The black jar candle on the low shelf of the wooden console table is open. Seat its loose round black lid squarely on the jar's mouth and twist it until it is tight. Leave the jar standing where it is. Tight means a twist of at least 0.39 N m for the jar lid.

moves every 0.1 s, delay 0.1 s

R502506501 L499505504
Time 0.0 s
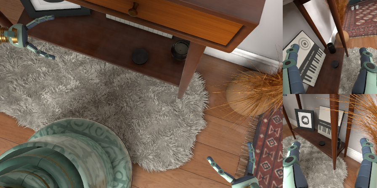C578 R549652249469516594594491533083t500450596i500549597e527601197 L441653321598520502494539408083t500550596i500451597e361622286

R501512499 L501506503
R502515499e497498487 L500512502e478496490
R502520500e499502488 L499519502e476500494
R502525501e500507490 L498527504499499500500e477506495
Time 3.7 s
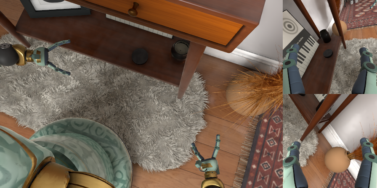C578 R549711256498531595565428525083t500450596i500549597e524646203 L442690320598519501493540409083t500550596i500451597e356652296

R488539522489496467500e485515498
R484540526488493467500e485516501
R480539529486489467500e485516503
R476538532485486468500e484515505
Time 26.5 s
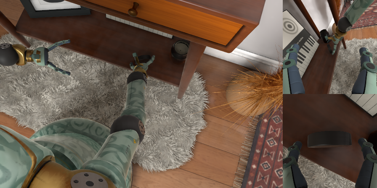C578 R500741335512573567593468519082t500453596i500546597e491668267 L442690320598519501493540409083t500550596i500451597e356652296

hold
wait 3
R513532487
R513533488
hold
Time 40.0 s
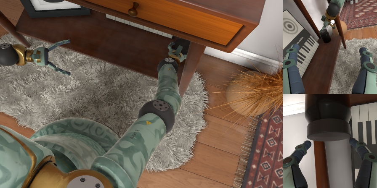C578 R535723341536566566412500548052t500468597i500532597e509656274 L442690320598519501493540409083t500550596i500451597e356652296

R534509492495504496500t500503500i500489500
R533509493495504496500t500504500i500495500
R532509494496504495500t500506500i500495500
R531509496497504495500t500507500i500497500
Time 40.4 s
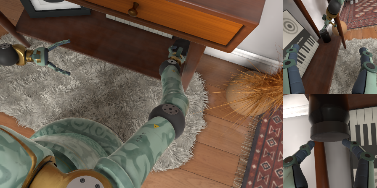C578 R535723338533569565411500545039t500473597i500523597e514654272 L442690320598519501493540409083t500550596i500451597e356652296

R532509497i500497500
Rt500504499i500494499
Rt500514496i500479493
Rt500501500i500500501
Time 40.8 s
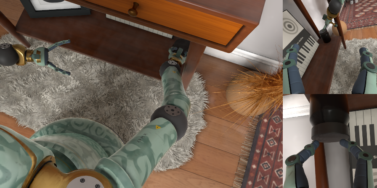C578 R535723338532569565410500544027t500480596i500518596e516654271 L442690320598519501493540409083t500550596i500451597e356652296

R532510499i500505501
R533510498
R533511498
R534511498
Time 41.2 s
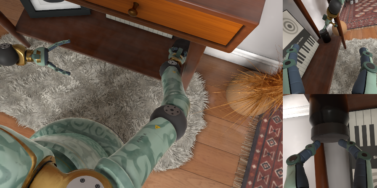C578 R535723338532569565410500544026t500481596i500518597e515654271 L442690320598519501493540409083t500550596i500451597e356652296

hold
R534510497497506494500
hold
hold
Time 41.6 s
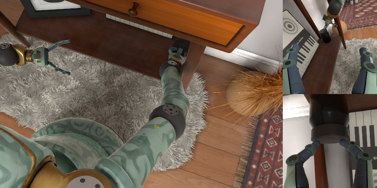C578 R534724338532569565410500543028t500480596i500519597e515654271 L442690320598519501493540409083t500550596i500451597e356652296

hold
hold
R533509498
R532508497498506495500
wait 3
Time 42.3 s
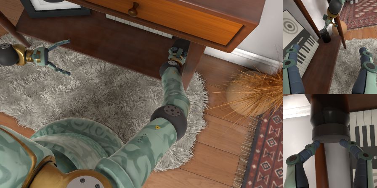C578 R535723338532569565410500544028t500480596i500519597e515654271 L442690320598519501493540409083t500550596i500451597e356652296

R531511498
R532513498
R533514498
R535514498497506494500
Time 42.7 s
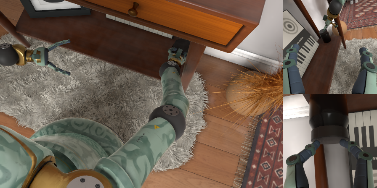C578 R534724338531569565410500544028t500480596i500519597e515654271 L442690320598519501493540409083t500550596i500451597e356652296

R535515497497506494500
R534516498
Rt500503499i500492499
R532516498497506495500t500510497i500481496
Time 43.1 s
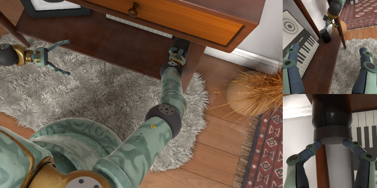C578 R535724338533568565410501544030t500483596i500523596e513655272 L441690320598519501494540409083t500550596i500451597e356652296

Rt500518493i500471489
Rt500522490i500465484
Rt500490503i500500502
R533513498t500481507i500515507
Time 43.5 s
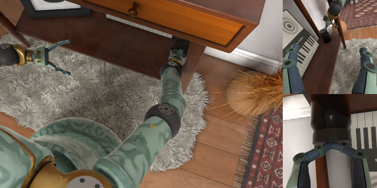C578 R535725338532569565410500544000t500497590i500504590e512656272 L442690321598519501493540409083t500550596i500451597e356652297

R533513498t500478507i500515506
Rt500478506i500516505
Rt500478505i500516505
R538511496497507494500t500479504i500517504
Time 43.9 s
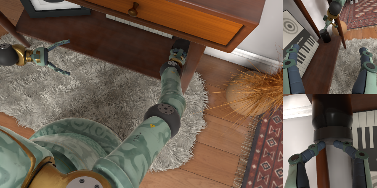C578 R536725338534568565411501545012t500487594i500511594e512655272 L441690320598519501494540409083t500550596i500451597e356652296

Rt500479503i500518504
Rt500483502i500517503
Rt500501500i500517503
R536512497t500511499i500518503 L502503502
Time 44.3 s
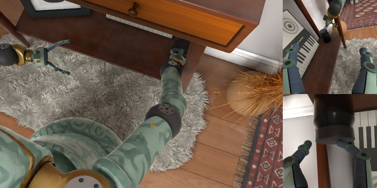C578 R536724338534568564411502546037t500467598i500515595e513655272 L441690320598519501494540409083t500550596i500451597e356652296

R536512497t500513499i500519503 L501503502
Ri500520503
Ri500521503
Ri500522503
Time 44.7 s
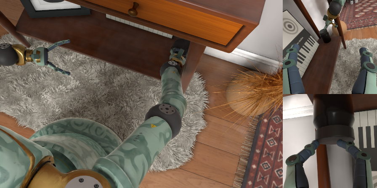C578 R536724338534569564411501546025t500479597i500515595e513655272 L441690320598519501493540409083t500550596i500451597e356652296

R536511497t500495499i500529500
R534508497498508496500t500494500i500531500
R537510496498507494500t500495500i500533499 L502503502
R538511496i500529498 L502502501
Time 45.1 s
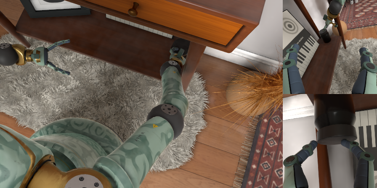C578 R536724338534569564412500547038t500475596i500525596e514655271 L441690321598519501494540409083t500550596i500451597e356652296

R540511493
R547507492497507489500i500505499
R542507495i500495501 L499503502500500500500
R535509496498506494500i500481503
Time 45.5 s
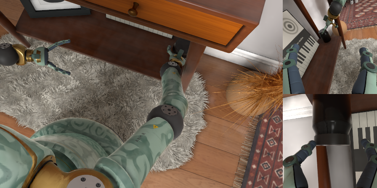C578 R536725337534569564411501546064t500474597i500549594e514655271 L442690321598519501494540408083t500550596i500451597e356652296

R531510496498506495500i500479502 L502503502
R527511497i500483501
R524511499
R526511499i500496500
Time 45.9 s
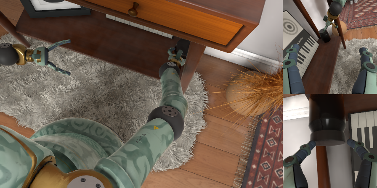C578 R534725337534569564411501546043t500474597i500528597e514655271 L442689320598520501493540409083t500550596i500451597e356651297

L501504502
hold
Rt500503499
R533510497
R532508496
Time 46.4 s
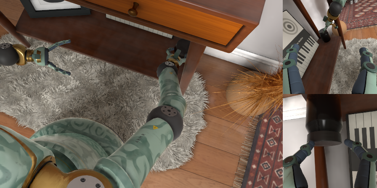C578 R533725337534569564411501546043t500472596i500526597e513656271 L442689320598520501493540409083t500550596i500451597e356652297

R530507496t500503500 L500503502
R528505496498506496500t500501500
R527504497498508497500t500499501
R525503498498509497500
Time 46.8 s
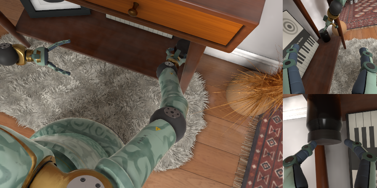C578 R533724337534569564411501546039t500476596i500526597e516655270 L442689320598520501493540409083t500550596i500451597e356651297

R525503499498510496500
R525503499497510496500
R524504499497509497500
R524506499498507497500
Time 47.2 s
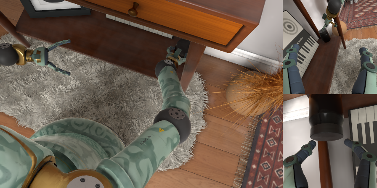C578 R534721337539569561415500553041t500474597i500526597e517653269 L442689320598520501493540409083t500550596i500451597e356651297

hold
R523509499498505496500
hold
hold
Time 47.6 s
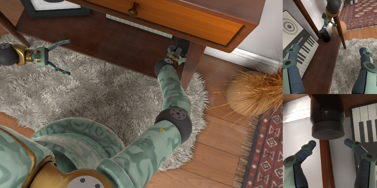C578 R534720336540569560417500556041t500474597i500526597e518653269 L442689320598520501493540409083t500550596i500451597e356651297

R522510499e520494481
R521510499498504497500e518499477
R522511498497504497500e516502474
R522512497e514504473
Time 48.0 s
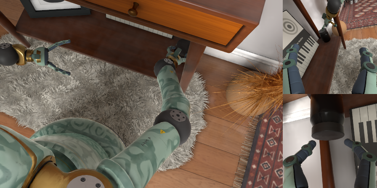C578 R534721336540569560417500556041t500474597i500526597e517654268 L442689320598520501493540409083t500550596i500451597e356652297

R521513496497504497500e513505473
R520514495e512506472
R519515494496504498500e510507472
R519516493e510506473
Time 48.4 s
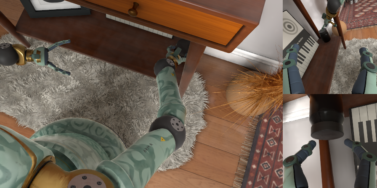C578 R533721337540569560417500555041t500474597i500526597e515659265 L442689320598520501493540409083t500550596i500451597e356652297

Re513502476
hold
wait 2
Rt500508502i500497502
Rt500523502i500491505
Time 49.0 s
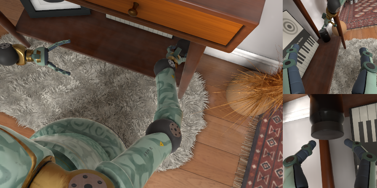C578 R534720337540569560417500555041t500474597i500526597e513660263 L442689320598520501493540409083t500550596i500451597e356651297

Rt500536498i500487505
Rt500543488i500483504
Rt500532487i500487502
Ri500492500
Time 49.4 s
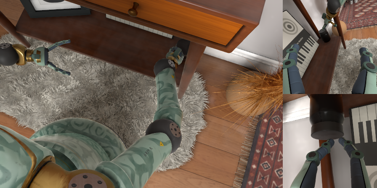C578 R534721337540569560417500555006t500501599i500518602e513660263 L442689320598520501493540409083t500550596i500451597e356651297

Ri500490499
Rt500510493i500490499
R519516493496506498500t500508494
R521517490496512498500t500507494
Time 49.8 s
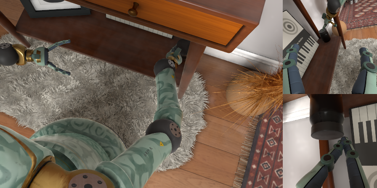C578 R533721337540569560417500555000t500517593i500522604e513660263 L442689320598520501493540409083t500550596i500451597e356651297

R523519487497518497500t500507493
R527519485497521497500t500508492
R530518484496522497500t500509491
R532520483495522497500t500510491
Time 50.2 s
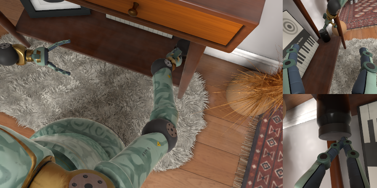C578 R535721335548568554425500566000t500516594i500522604e510662264 L442689320598520501493540409083t500550596i500451597e356651297

R533522483494521498500t500509491i500490500
R531524484494516498500
R529526484493511497500t500507492i500490500
R526526484493508497500i500491500
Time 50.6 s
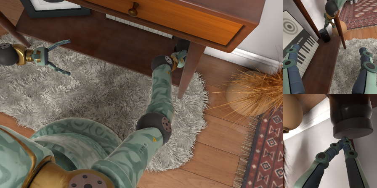C578 R541722332560568541444500583000t500516593i500523604e507662268 L442689320598520501493540409083t500550596i500451597e356651297

R524527484t500509491i500492500
R524528484t500508492i500493500
R525528484t500509491
R523528485t500509492i500490500
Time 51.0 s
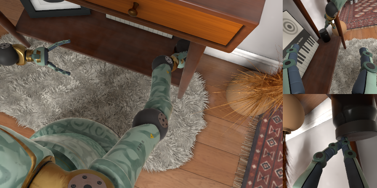C578 R542723331562568540446500584000t500515592i500523604e505661270 L442689320598519501493540409083t500550596i500451597e356651297

R520528488493505498500t500507494i500485500
R519527489i500480500
R524525485493506498500i500475499
Rt500505495i500472498
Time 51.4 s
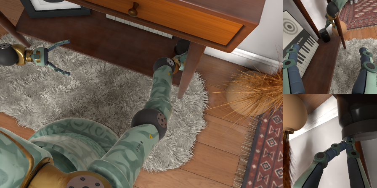C578 R543724330563568539447500585002t500519590i500531603e505661270 L442689320598519501493540409083t500550596i500451597e356652297

R522525486t500504496i500469497
Ri500467496
Ri500465494
R522526486i500464493
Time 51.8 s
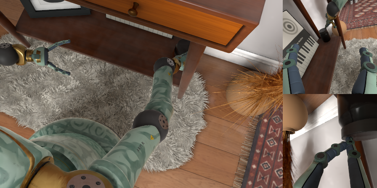C578 R544723329563567538449499586000t500519589i500529604e506661269 L442689320598519501493540409083t500550596i500451597e356652297

Ri500463492
Rt500504496i500464490
R522527486t500506495i500465488
Rt500506495i500467487
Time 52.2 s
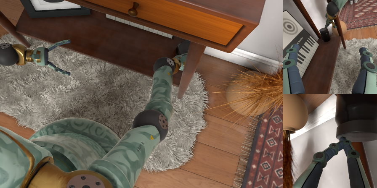C578 R544723329564567538449499586000t500516591i500519603e506661269 L442689320598519501493540409083t500550596i500451597e356652297

R522527485t500506493i500467487
hold
Rt500507492i500469488
Ri500470489
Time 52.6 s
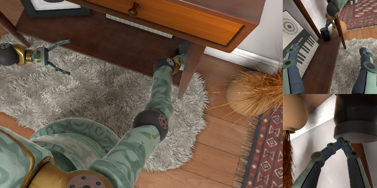C578 R544723329564567538449500586000t500514592i500516603e506661269 L442689320598519501493540409083t500550596i500451597e356652297

Rt500509491i500472490
Rt500508492i500473491
Ri500474492
hold
Ri500476493
R523527485492504499500t500509491i500477494
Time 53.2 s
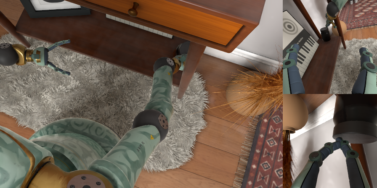C578 R544723329564567538449500586000t500511592i500514603e505661269 L442689320598519501493540409083t500550596i500451597e356652297

Ri500478494
Rt500509491i500479495
R521527486i500480495
R521527487i500481496
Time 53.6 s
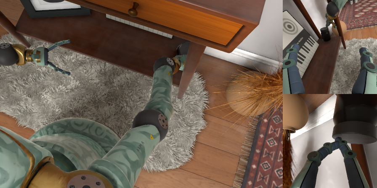C578 R544723329564567537449501586000t500510592i500513603e505661270 L442689320598519501493540409083t500550596i500451597e356652297

R521527488i500482496
R520527489i500481495
R519527489t500510491i500477493
R519527490493504499500
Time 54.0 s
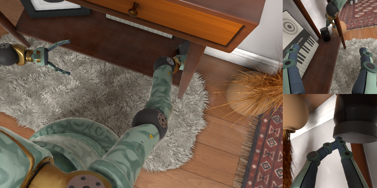C578 R544723330564567537449501586000t500509592i500513604e505661270 L442689320598519501493540409083t500550596i500451597e356652297

R518526490
R518525491i500478493
R518525490i500477493
R518524490
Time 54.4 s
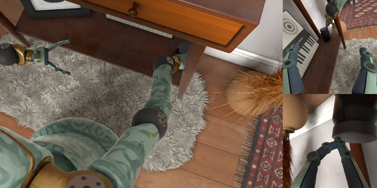C578 R543723330563568538448501586000t500508592i500512604e505661271 L442689320598519501493540409083t500550596i500451597e356652297

R519523489i500476492
R520521488
R522520487i500484497
R523521486i500497500
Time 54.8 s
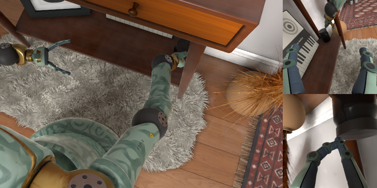C578 R542722332562568538447500585000t500509592i500513604e505661271 L442689320598520501493540409083t500550596i500451597e356651297

Rt500510491i500499500 L501504502
R523522485i500498500
Rt500509491i500498500
Rt500507493i500498500
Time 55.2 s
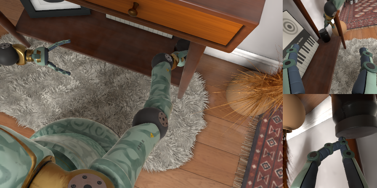C578 R542722332562568538447501585000t500511590i500518604e505661271 L442689320598519501493540409083t500550596i500451597e356651297

R522524485t500507493i500494500
R521525485t500506494
R521525485
R521526485
R522526485i500494500
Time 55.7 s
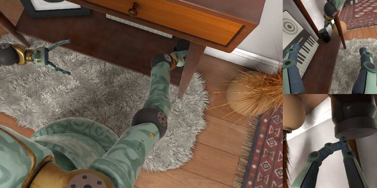C578 R541722332562568538447500585000t500512589i500520604e505661271 L442689320598520501493540409083t500550596i500451597e356651297

R523526485t500506495
hold
R524526484
R524526484
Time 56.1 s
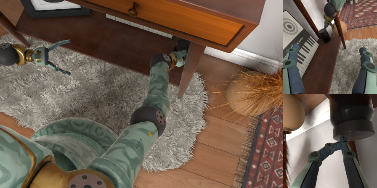C578 R540723333562568539447500585000t500513589i500520604e504661272 L442689320598519501493540409083t500550596i500451597e356652297

R524526484
hold
R524526484i500492499
Rt500505495i500490499
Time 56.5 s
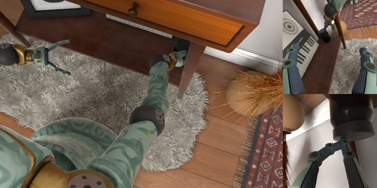C578 R540723333562568539447500585000t500513590i500521604e503661272 L442689320598519501493540409083t500550596i500451597e356652297

Rt500506495i500488498
Ri500485498
Ri500483497
R521527487492505498500i500480497
R520527488492503498500i500478496
R518527489493501498500i500476495
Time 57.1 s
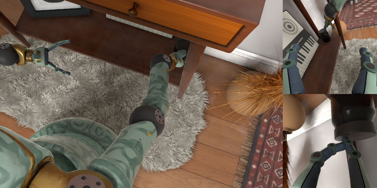C578 R541723332563568538448500585000t500516587i500523604e503661272 L442689320598519501493540409083t500550596i500451597e356652297

R517527489493499498500i500475494
R517527490492498497500i500475493
R516527491492498497500i500478494
R516527492492498498500t500505496i500479494
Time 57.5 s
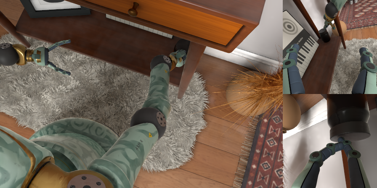C578 R539723334560567543441500581000t500514589i500516603e504661271 L442689320598519501493540409083t500550596i500451597e356652297

R518527491492499498500i500479494
R519527489493502498500i500478494
hold
Rt500507494i500479495
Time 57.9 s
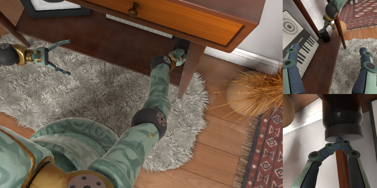C578 R538723335556567548435501576000t500512590i500514602e505661271 L442689320598519501493540409083t500550596i500451597e356652297

Ri500480495
R520527488493504498500i500481495
R518527490493502498500i500482495
R517527491492501498500i500483496
R516526492493500499500i500483497
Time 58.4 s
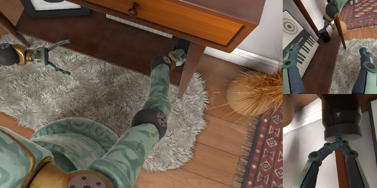C578 R538723335556567548434501575000t500511591i500514603e505661270 L442689320598519501493540409083t500550596i500451597e356652297

R517527492493500498500i500484498
R519527493493500498500i500485498
R518527493493501498500t500509492
Ri500484496
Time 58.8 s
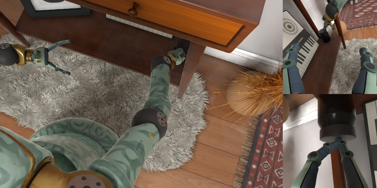C578 R537723336553567551430501571000t500510592i500514604e505661271 L442689320598519501493540409083t500550596i500451597e356652297

R520527490493504498500i500483496
Rt500510491
Ri500483495
R520527490493504498500t500511491i500482495
R520527491493503498500t500510491i500482495
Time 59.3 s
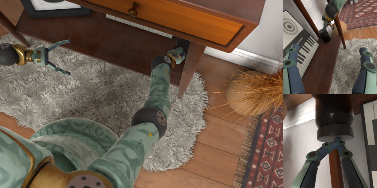C578 R536723337552568553428501569000t500508592i500512604e505661271 L442689320598519501493540409083t500550596i500451597e356652297

R521527492493502498500i500484496
R521528492493502498500i500484496
R522528492493503498500i500483496
R522528494493502498500i500483496
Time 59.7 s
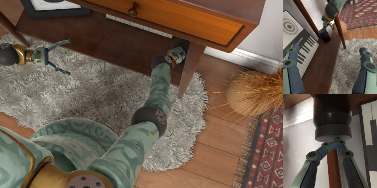C578 R536723338550568554426501567000t500508592i500512604e504660272 L442689320598519501493540409083t500550596i500451597e356652297

R521528496t500510492i500479494
R522528495494503498500i500479494
R522529494494503498500i500478493
R530528483492507497500t500509493 L502504503
